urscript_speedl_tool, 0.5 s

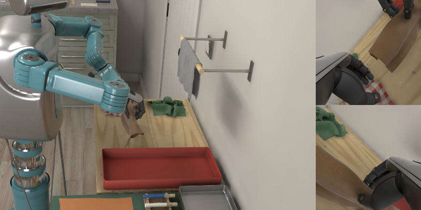R -39 908 1633, 0 100 0, 99 0 15, 14, tips 15 32 124, 22 60 125, 4 62 125. L -121 927 1806, 0 100 0, -100 0 3, 29, tips 15 -25 124, 21 -69 125, 4 -69 125. Base. Camera 1019, 3 46 89, 100 -8 0

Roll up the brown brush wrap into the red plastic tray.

speedl(in_tool([0.000, 0.000, 0.000, 0.00, 0.00, 0.00]), a=5) # right
rq_move(255) # right
set_thumb([0.000, 0.000, 0.000]) # right
set_index([0.000, 0.000, 0.000]) # right
set_middle([0.000, 0.000, 0.000]) # right
speedl(in_tool([0.000, 0.000, 0.000, 0.00, 0.00, 0.00]), a=5) # left
rq_move(177) # left
set_thumb([0.000, 0.000, 0.000]) # left
set_index([0.000, 0.000, 0.000]) # left
set_middle([0.000, 0.000, 0.000]) # left
set_base([0.000, 0.000, 0.000])
